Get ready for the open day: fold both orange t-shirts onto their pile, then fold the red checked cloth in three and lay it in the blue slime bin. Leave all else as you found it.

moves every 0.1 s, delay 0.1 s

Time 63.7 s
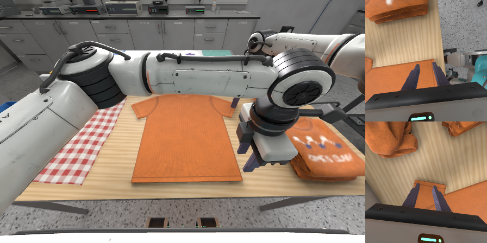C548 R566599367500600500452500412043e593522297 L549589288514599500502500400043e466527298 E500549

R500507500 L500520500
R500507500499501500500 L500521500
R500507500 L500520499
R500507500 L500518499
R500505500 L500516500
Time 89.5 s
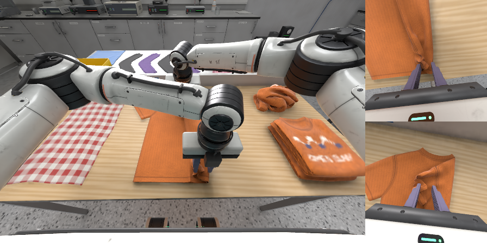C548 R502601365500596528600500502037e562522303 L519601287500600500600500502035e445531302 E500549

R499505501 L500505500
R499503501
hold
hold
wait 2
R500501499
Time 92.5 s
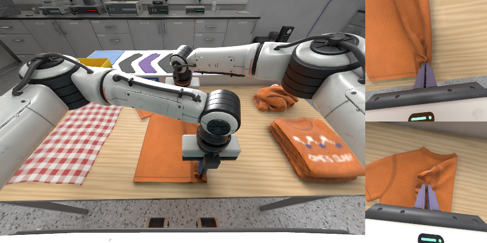C548 R501603365499596527600501502007e561524303 L519603287500600500600500502003e445531302 E500549

R500501500500500500500
L500501500500500500506
hold
hold
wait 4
R503493500500501500500 L501496500
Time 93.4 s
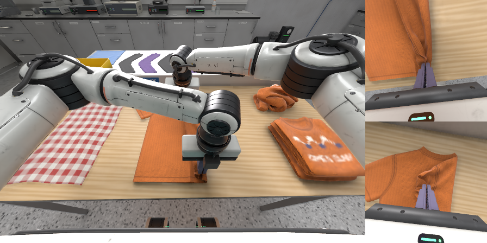C548 R501603366499596527600500502003e561524303 L519603287500600500600500502003e445531302 E500549

R506485501 L503492500500500499500
R509480501499501500500 L504490499
R510478501499502501500 L504490499500500499500
R512477501499502501500 L506488499
R514477501499502500500 L507488499500500499500
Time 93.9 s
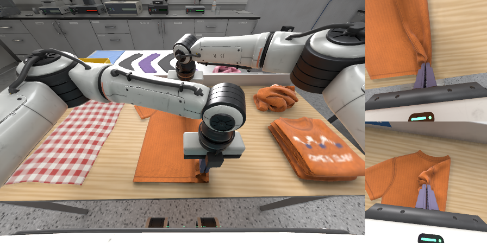C548 R505595366499596527600501500003e564520302 L520599286502600500600498502003e446530302 E500549

R516478502499503500500 L508489499
R519479502499503500500 L508489499500500498500
R521482502499503501500 L509491499
R522484502499503501500e514490496 L510494498500500498500
R524487502498503500500e514492495 L512496498
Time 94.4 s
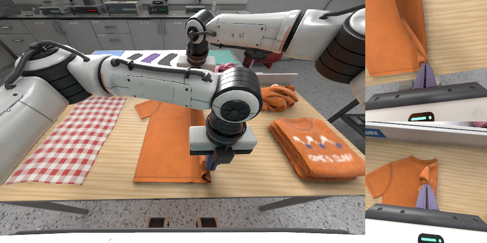C548 R514583367499597525600502495003e572514301 L525593286504600500600496502003e449527301 E500549

R526488502499503500500e517494495 L513497498500500499500
R528490502499502500500e518495495 L513497498500500498500
R528492502498502500500 L513498498
R528493502499503501500 L513498498500500498500
R528494502499503501500 L514499499
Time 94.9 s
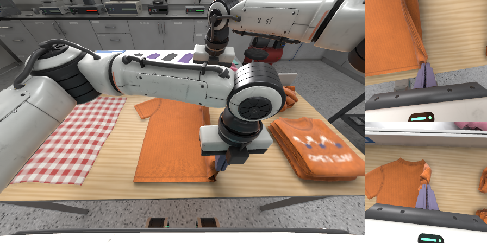C548 R529577368500597522599503490003e581511298 L532591285506600500600494502003e454527301 E500549

R526495502499502500500 L513499498500500499500
R524497502499502500500 L512499499500500499500
R522498502 L511499499
R518499501500501500500 L509500499500500499500
R510500500 L505500499
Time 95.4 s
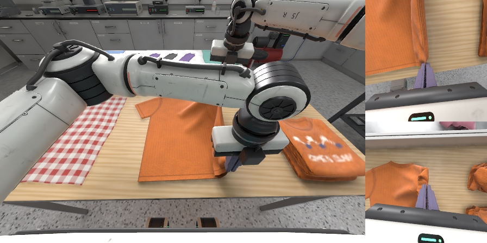C548 R543575369499598521599504486003e589511296 L539590284508600500600492502003e460527300 E500549

R503500500
hold
hold
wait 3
R504504502 L503501500500500499500
R507508503 L507502500
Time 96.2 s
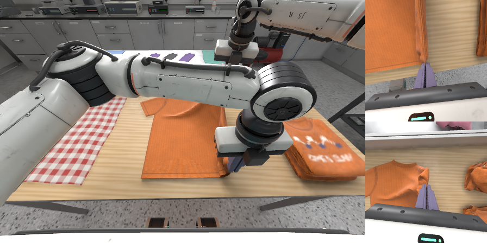C548 R546575369500598521599504485003e591511295 L540590284509600500600491502003e461527300 E500549

R510511504 L510503500500500499500
R511512504 L512504500500500498500
R511514505500501500500 L512505500500500497500
R512516506 L513505500500500497500
R513518506 L513506500500500498500
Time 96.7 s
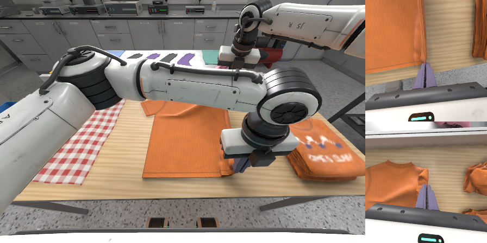C548 R551581372500598521599504485003e593515295 L545592284512599500599488502003e464529299 E500549

R512518505 L513508499500500498500
R511519505 L512509499500500497500
R511519506 L511508500501500497500
R510519506 L510509500501500497500
R509518505 L509511500500500497500
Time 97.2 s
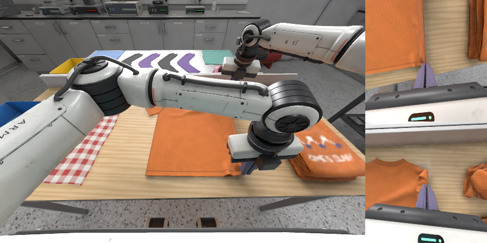C548 R557591375500598521599503485003e595520296 L552597284516599500599484502003e467532298 E500549

R508518504 L508510500e503503499
R507516504 L507509500500500498500
R505514503 L506509500500500498500
R503511503 L504508500500500498500
R502506502
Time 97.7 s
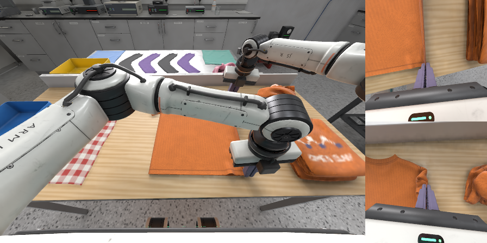C548 R561601377500598521599504485003e595525297 L556602284520598501598480502003e469534298 E500549

R501502501 L500501499
hold
hold
R503499501499501500529
R506499501499502501500
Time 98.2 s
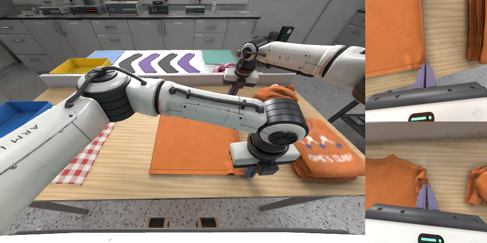C548 R562602377500598521599503485003e595526297 L557603284521598501598479502003e469535298 E500549

R508500500499503501500
R510499500499503500500
R510498499499503500500
R510498499499504501500
R509498498499504501500
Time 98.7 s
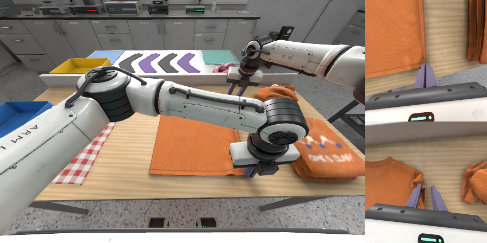C548 R566602377500598519598504480032e596526296 L557603284521598501598479502003e469535298 E500549

R508497498499504501500e502495499
R506495498499505501500
R505493498499505501500
R504492498499504501500
R503490498499504500500
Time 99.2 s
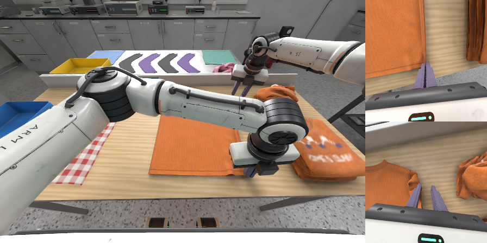C548 R570600376499599517596506471032e598525295 L557603284521598501598479502003e469535298 E500549

R502489498498504500500
R502488498498504501500
R501488498499504501500
R501489497499504501500
R500490498499503500500
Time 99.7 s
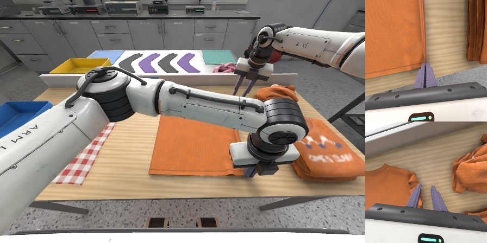C548 R572593375499599514593506463032e597522295 L557603284521598501598479502003e469535298 E500549

R501492499499502500500
R500495499
hold
hold
hold
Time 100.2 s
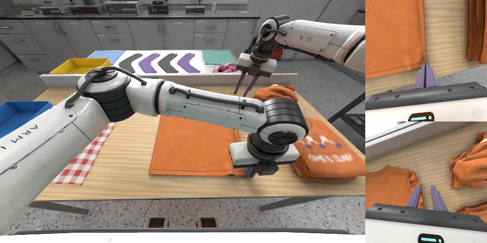C548 R572590375499599513592506460032e597520295 L557603284521598501598479502003e469535298 E500549

R500504501500499502500
R500506501501498504500
R500508502501497506500
R498509502500496507500
R497510502500495508500
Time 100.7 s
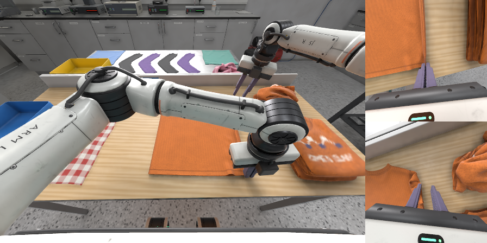C548 R571593375492599514592512464032e599523294 L557603284521598501598479502003e469535298 E500549

R497511502501495508500
R497510502501495509500
R496510502500495509500
R494510501500495509500
R493509500501495509500
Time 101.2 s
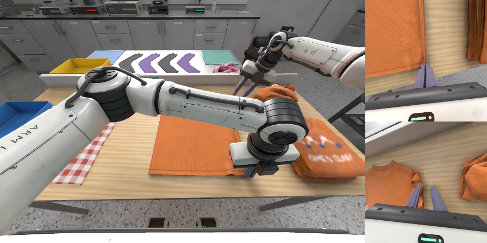C548 R569598376475596512592528473032e601529294 L557603284521598501598479502003e469535298 E500549

R494508500501496508500
R494507501500496507500
R493506501500496506500
R494505500500497505500
hold
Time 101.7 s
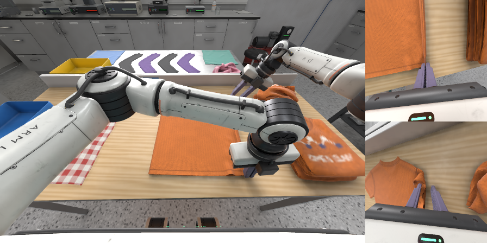C548 R566602376461591510589541481032e600535295 L557603284521598501598479502003e469535298 E500549

hold
hold
R500500500
R500500500500500500496
hold
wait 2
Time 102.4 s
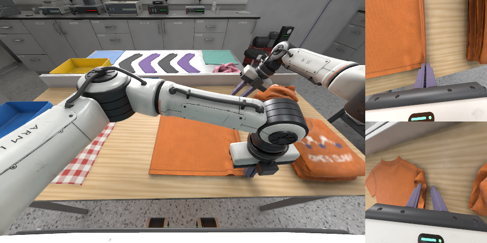C548 R565603376459591510589542481032e600536295 L557603284521598501598479502003e469535298 E500549

R500500500500500500496
hold
R500500500500500500496
hold
R500500500500500500496
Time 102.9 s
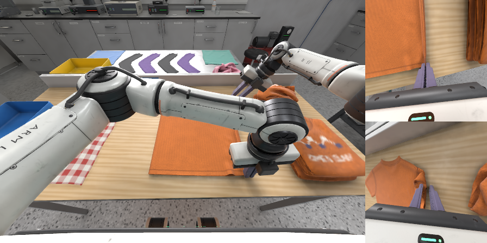C548 R565603376459591510589542481022e600536295 L557603284521598501598479502003e469535298 E500549

hold
R500500500500500500496
hold
R500500500500500500496
hold
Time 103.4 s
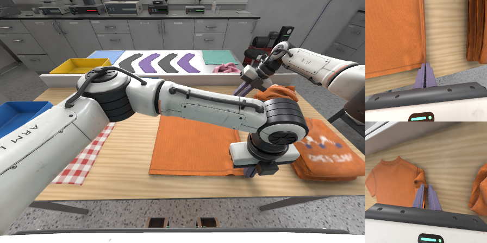C548 R565603376459591510589542481009e600536295 L557603284521598501598479502003e469535298 E500549

R500500500500500500497
hold
R500500500500500500497
hold
hold
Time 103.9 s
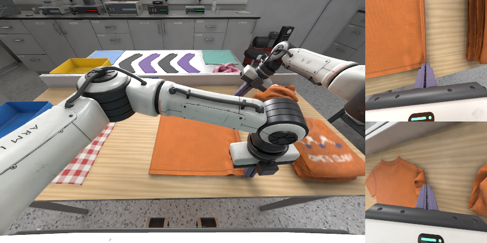C548 R565603376459591510589542481002e600536295 L557603284521598501598479502003e469535298 E500549

hold
hold
R500500500500500500506
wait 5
R504498500500501499500 L500499500
R508496500500503499500 L500498501500500501500
R511493500500503498500 L499498501
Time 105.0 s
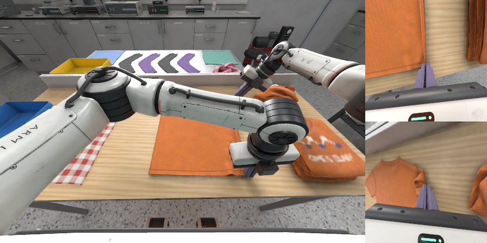C548 R566602376460591510589541480002e600536295 L557603284521598501598479502003e469535298 E500549

R512492500499504498500 L499498501
R512490500499504498500 L499497501
R512489500499505497500 L500497501500500501500
R510487500499505497500 L500497502
R509486500499505497500 L499496502500500501500
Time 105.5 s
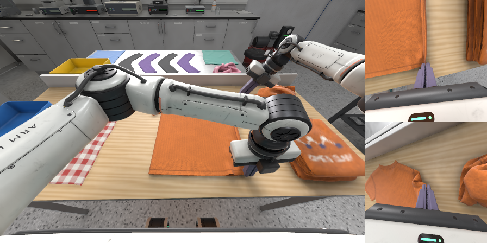C548 R572597376465593512589537473002e603532293 L556602285520598501598480502003e469534298 E500549

R507485500499505497500 L498496502
R505485500499505497500 L499497501500500501500
R504485500499505497500 L499497501
R503486500499504497500 L500497501
R502488500499503498500 L499498502500500501500
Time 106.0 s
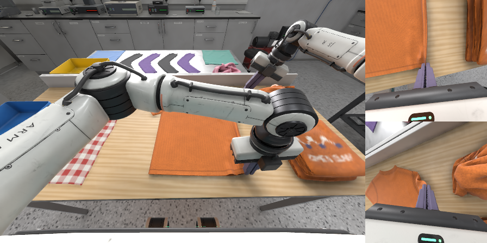C548 R576589377471595514588532464002e603527293 L556600285518598501598482502003e469533298 E500549

R502490500499503499500
R501494500 L500499500
hold
L500500500
hold
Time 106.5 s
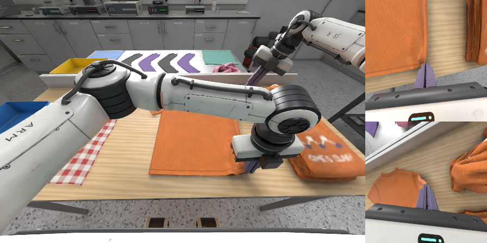C548 R577585377474596514587530460002e603525293 L556599286517599501598483502003e470533297 E500549

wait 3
R495495500501498498500 L498498500500500499500
R489489500503496496500 L497496501500500497500
R485485500503496494500 L496494501500500496500
R484485500503495494500 L495494500499500496500
R482486500504494494500e496487499 L494494500499500496500
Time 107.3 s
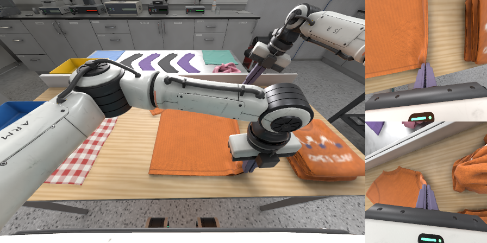C548 R573581376478596516590526465002e602522293 L554598286521598501598479502003e466533299 E500549

R480486500504494494500e494485499 L493495501500500496500
R477487500505493493500 L493495501500501495500
R475489500505493492500 L493495501500501495500
R472490500505493492500 L491496501500500495500
R469491500505492492500 L490497500500500494500
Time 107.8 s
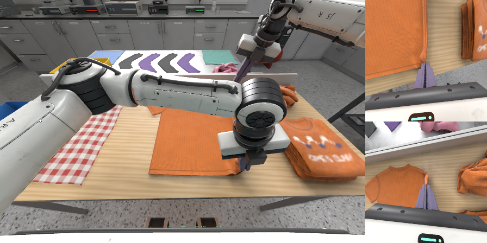C548 R561574376489597522596516478002e598514293 L551594286529596500596471502003e457533301 E500549

R467493501505491491500 L489497500500500494500
R466495501506492491500 L489498501499500494500
R466499501505492493500 L489499501499500494500
R466504501504492495500 L488499500500500493500
R465510501503493496500 L488501499500500492500
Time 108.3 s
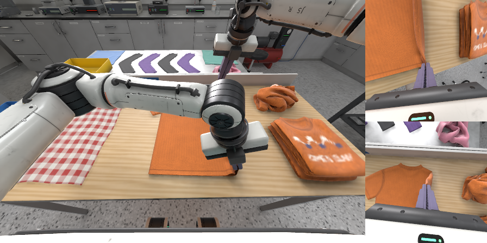C548 R543570376500595531600502495002e588510296 L545593287540591500591460502003e444537302 E500549

R466514500503493496500 L488503500500500490500e467510497
R468517500503493496500 L488505500500500490500e467513495
R470519501503494496500 L489505500500500491500
R473520501503494496500 L491506500500500491500
R477520501503494496500 L492506500500500491500
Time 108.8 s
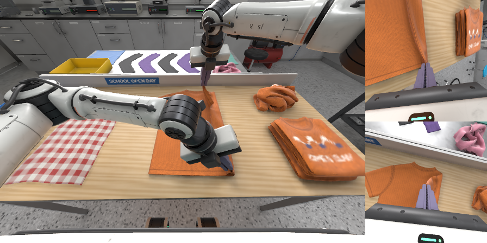C548 R524578377504593537599493508002e576512299 L538595286556583501583444502003e427544300 E500549

R481521501503494496500 L493506500500500491500
R483521500503494497500 L493507500500500492500
R485522500502494497500 L494507500500500493500
R487522501502495497500 L495507500500500493500
R488522501502496497500 L496507500500500493500
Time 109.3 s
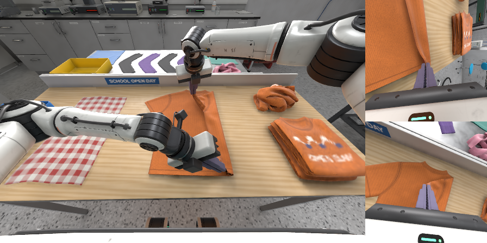C548 R514590377506591542597485518002e568517302 L534598286568573501573432501003e413553294 E500549

R491521500502496497500 L497507500500500494500
R493519500502496498500e491506502 L497507499500500495500
R494516500502497498500 L497506500500500495500
R496509500501498499500
hold
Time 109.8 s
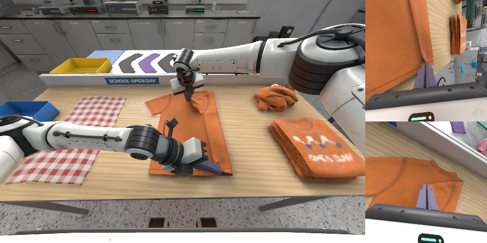C548 R509601377507589546595480525002e562522303 L532602286576565501565424501003e406559288 E500549

hold
hold
hold
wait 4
R498501500 L498500500
R495501501 L495500500
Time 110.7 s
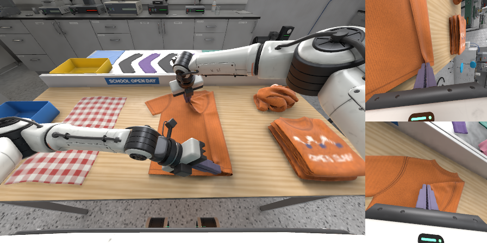C548 R508602377507589546595480525002e562522303 L532602286577564501564423501003e405559287 E500549

R492500501 L493499500
R491500501 L493499500
R492500500 L493499500
R494500501 L494499500
hold
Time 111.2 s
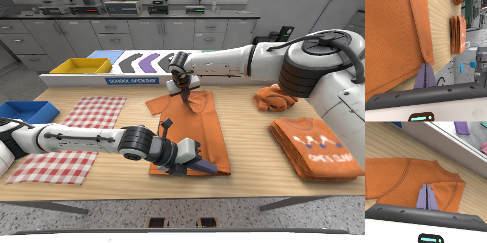C548 R505602377507589546595480525002e558523303 L529602286577564501564423501003e402558286 E500549

L499500500
hold
R500500500
R500500500500500500512 L500500500500500500512
hold
hold
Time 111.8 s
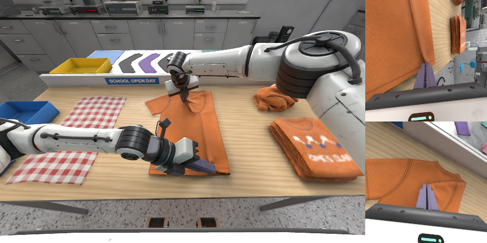C548 R504602377507589546595480525002e557523303 L528601286577564501564423501003e401558285 E500549

hold
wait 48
R499500500
R495500500 L496499500500500501500
R491501500500501501500 L490498500500500502500
R486500500500501502500 L486497500500500503500
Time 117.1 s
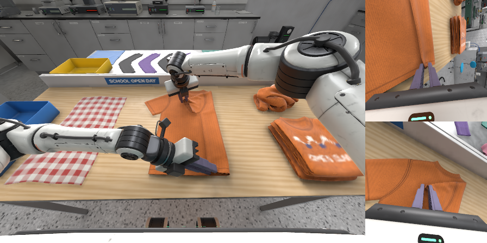C548 R503602377507589546595480525014e556524303 L527601286576565501565424501015e400558285 E500549

R483499501500501502500 L484497501500500504500e491485498
R484499501500501502500 L483496501500500505500
R488499501500501502500 L481496502500500505500
R494496500500502503500 L480494503500500505500
R498493499500502503500 L480492504500500505500
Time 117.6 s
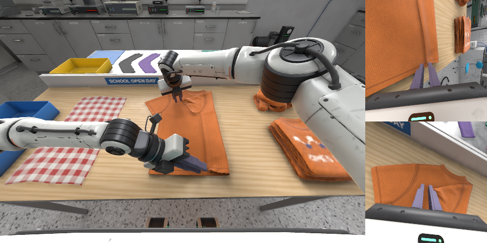C548 R495602378505589545596483523014e550526302 L518599287571570501570429502015e395551283 E500549

R501489498500501503500 L481491504500500506500
R501486495500501502500 L481490504500500506500
R502483494500502502500 L482490505500500505500
R503481493500502503500 L483490505500500505500
R504481492 L485489506500500505500
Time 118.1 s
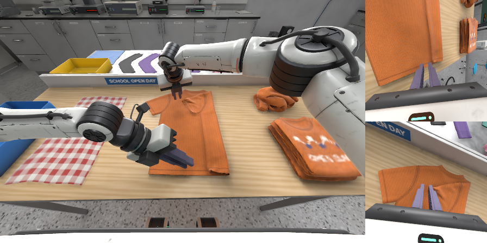C548 R495595376502589545597488520014e554521302 L507594289564577502577436502015e389543280 E500549

R505481493500501502500 L487489505499500504500
R504483494500501502500 L489491505499501503500
R504486494 L491492505500500503500
R503492496
R501497499 L499499500
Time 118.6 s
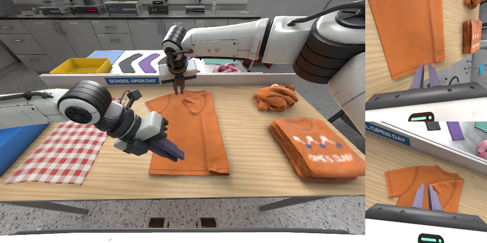C548 R498585372499589546598492518014e561514301 L500589292558582501581442502015e387538278 E500549

hold
hold
R507499494498501501516 L489498501500500502516
R514498489497501501500 L478495502499499504500
R518496486497501501500 L474494502499498505500
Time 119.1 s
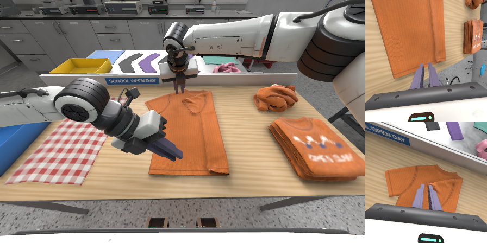C548 R499584371499590544598492518014e563514301 L498588292556583501583444502015e386537277 E500549

R519496484496502501500 L471494503499498506500e487489486
R521497483495502501500 L468494505499498507500
R521497481495501501500 L467494507499497508500
R520497479495501501500 L466494508499497508500
R518496478495502501500 L465494510499497508500
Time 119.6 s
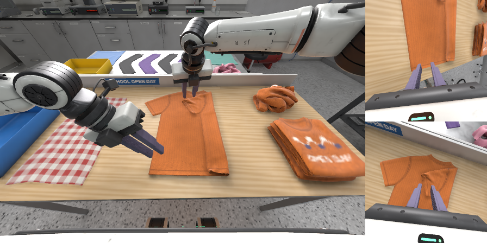C548 R510583362498593538599495516030e576511299 L481585294546589502588454507031e379534268 E500549

R515498476494502501500 L466495512498497509500
R512498474494502501500 L467496514498497510500
R508499472494502502500 L469496517499497510500
R503500469493502502500 L472496517499497510500
R499501466493502501500e506495495 L477497518498496510500
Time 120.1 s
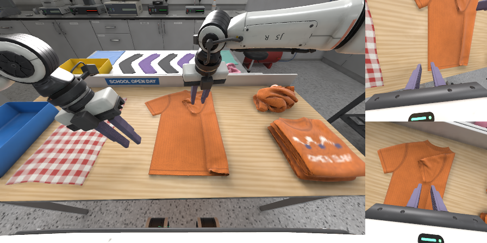C548 R518582348497596529599500512030e587508295 L462582301531595502594469513031e377531264 E500549

R496502463493502501500e504495495 L482499521498496510500e510491514
R494502460492502502500e504496496 L488500524499495508500
R492503459492502502500e503498498 L492500527500494506500
R490504458493502502500e501499499 L493503532500494504500
R488505458493502502500e498499500 L494504537500494503500
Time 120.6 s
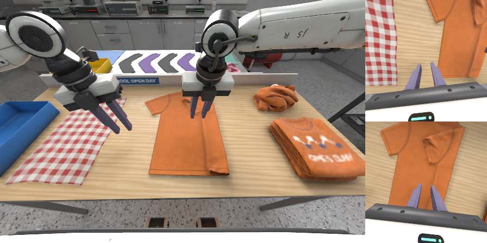C548 R516582327494599516600504508030e590506293 L453581313516599501596484523031e381527270 E500549

R487505461493503502500 L494505541500494502500
R486505464492502502500 L495505544500494502500
R486506468492502502500 L496506546501494503500
R485507472493502501500 L497507546501494503500
R484508476496501500500 L497508544501494502500
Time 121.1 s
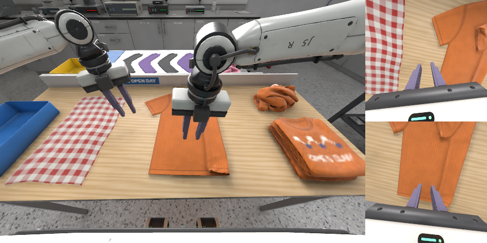C548 R509585306492600504600508503030e588506294 L450583336511599501594489534031e391527281 E500549

R482509480498500498500 L498509542501494502500e526500519
R479510483499500497500 L498509538501494502500e526498517
R478512485500500497500 L500509533501495502500
R477513486500500498500 L502510529501495502500
R476513487500500498500e467501504 L505513526501495502500
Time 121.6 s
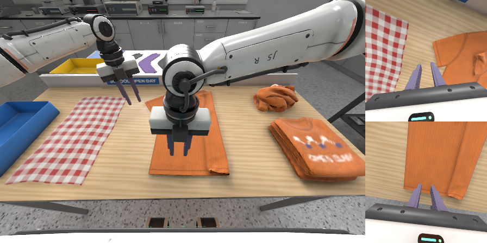C548 R498590295496600500600504501030e574506297 L449588357507600501590493544031e406527292 E500549

R475514489500500498500e465501502 L508516524501496502500
R475514491500500498500 L511517522501496502500
R478513493500500498500 L512517519501496502500
R479512494 L511516517501497502500
R480512495500500499500 L510515515501497501500
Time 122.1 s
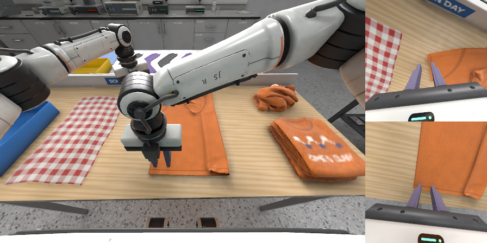C548 R485598289501600500600499501030e556508299 L453597370504600501586496551031e423531299 E500549

R483510497 L510514512501497501500
R490506498 L506508508
R497501500500500500500
hold
R500500500 L499500500
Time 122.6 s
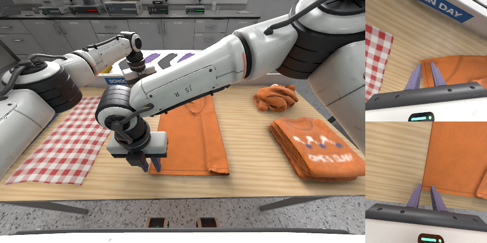C548 R478602287502600499600498501030e547511298 L457602375502600501584497554031e435534302 E500549

hold
hold
R500501500
R500505500 L500504500
R500509500501499500500 L499509500
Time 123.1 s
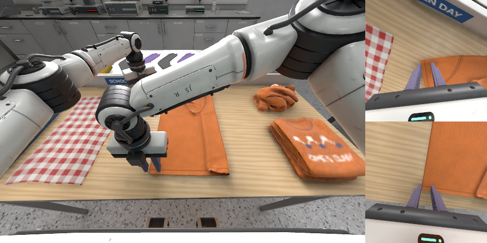C548 R478602287502600499600498501030e547511298 L456602375502600502584497554031e435534302 E500549

R500511501 L499511500499499500500
R499510500 L499510500
R499508500 L500507500500500500500
hold
R500506500 L500505500
